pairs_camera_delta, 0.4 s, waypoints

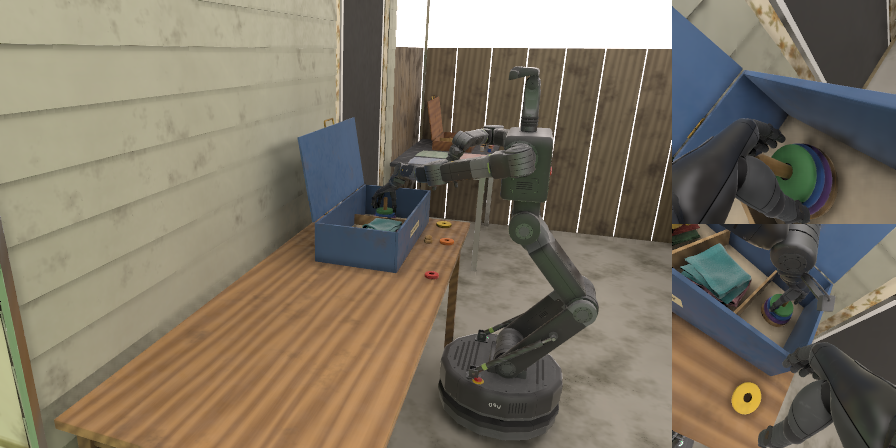R 506 -176 2437, 19 95 24, -92 9 39, 87, tips 15 -4 124, 21 98 125, 4 98 125, -12 98 122, -28 98 106. L 240 -78 2510, -1 95 31, 70 23 -67, 88, tips 15 4 125, 21 -99 125, 4 -99 125, -12 -100 121, -27 -97 106. Base. Camera 1572, 1 -95 -31

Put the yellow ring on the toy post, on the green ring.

R: position x=+0 y=+0 z=+0 rotation rx=+0.1 ry=+0.0 rz=+0.0 grip=-1 thumb thumb_x=+0 thumb_y=+0 thumb_z=+0 index index_x=+0 index_y=+0 index_z=+0 middle middle_x=+0 middle_y=+0 middle_z=+0 ring ring_x=+0 ring_y=+1 ring_z=+0 little little_x=+0 little_y=+0 little_z=+0 | L: position x=+1 y=-6 z=-2 grip=+4 thumb thumb_x=+0 thumb_y=+2 thumb_z=+0 index index_x=+0 index_y=-1 index_z=+0 middle middle_x=+0 middle_y=-2 middle_z=+0 ring ring_x=+0 ring_y=-2 ring_z=+0 little little_x=+0 little_y=-4 little_z=-2 | base forward=+0 left=+0 turn_left=+0.0
